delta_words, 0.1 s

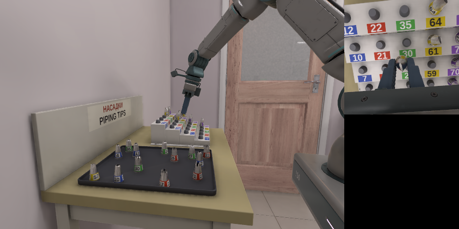R 52 115 831, -26 96 4, 18 1 98, 18. Camera 233, 0 16 99, 100 1 0

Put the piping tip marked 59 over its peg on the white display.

R right 22 down 17 away 42 tipaway 0 close 3
